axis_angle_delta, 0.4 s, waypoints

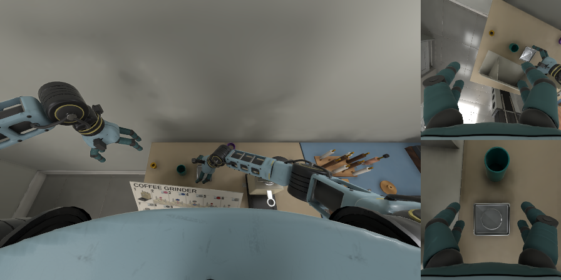R 356 49 810, 0 43 -91, 100 0 0, 101, tips 19 -59 131, 19 58 131, -19 59 131, -19 -59 131. L 333 298 1125, 0 0 -100, 34 -94 0, 102, tips 19 59 131, 19 -59 131, -19 -59 131, -19 59 131. Base. Head 0 62. Camera 117 2 1591, 47 0 -88, 0 -100 0

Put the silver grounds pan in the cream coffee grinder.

right position: 0.2 -0.1 -4.5; gripper: 10.2; thumb: 0.0 0.0 0.0; index: 0.0 0.0 0.0; middle: 0.0 0.0 0.0; ring: 0.0 0.1 0.0
left position: 0.0 0.0 0.0; rotation: 0.78 0.62 -0.02 0.1; gripper: 10.2; index: 0.0 0.0 0.0; middle: 0.0 0.0 0.0; ring: 0.0 0.0 0.0
base: 0.0 0.0 0.0
head: -0.1 0.0
